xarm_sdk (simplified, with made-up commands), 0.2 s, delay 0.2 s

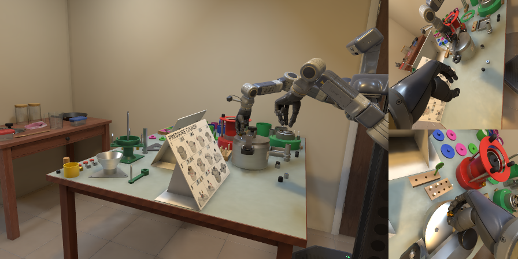R 593 10 177, -17 30 -94, 44 -83 -34, 15, tips 15 31 124, 24 61 125, 7 62 125, -10 43 56, -22 42 51. L 359 352 312, 0 0 -100, -62 79 0, 21, tips 15 -29 124, 24 -65 125, 6 -65 126, -10 -40 66, -22 -39 60. Base. Camera 369 1457 493, 32 -92 -21, -94 -33 4
right.set_servo_cartesian([593.2, 10.4, 176.6, -160.1, 0.3, 28.3])
right.set_gripper_position(133)
right.move_thumb(14.8, 31.2, 123.8)
right.move_index(24.0, 60.7, 125.2)
right.move_middle(6.6, 61.7, 125.2)
right.move_ring(-9.9, 42.8, 55.5)
right.move_little(-21.9, 41.6, 50.9)
left.set_servo_cartesian([358.8, 351.6, 311.9, 180.0, 0.3, -141.9])
left.set_gripper_position(183)
left.move_thumb(14.8, -29.1, 124.2)
left.move_index(24.0, -64.8, 125.4)
left.move_middle(5.8, -64.8, 125.5)
left.move_ring(-9.8, -39.8, 65.7)
left.move_little(-21.5, -38.6, 59.7)
base.move(0.0, 0.0, 0.0)

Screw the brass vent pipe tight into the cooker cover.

right.set_servo_cartesian([594.9, 12.5, 176.6, -159.9, 0.3, 76.8])
right.set_gripper_position(196)
right.move_thumb(14.7, 28.6, 124.1)
right.move_index(23.8, 66.2, 125.4)
right.move_middle(6.7, 65.3, 125.2)
right.move_ring(-9.8, 41.5, 63.3)
right.move_little(-22.1, 39.6, 56.5)
left.set_servo_cartesian([358.8, 351.6, 312.1, 179.9, 0.4, -141.9])
left.set_gripper_position(187)
left.move_thumb(14.7, -29.2, 124.3)
left.move_middle(5.8, -64.7, 125.6)
left.move_ring(-9.9, -40.3, 65.5)
left.move_little(-21.1, -39.1, 59.4)
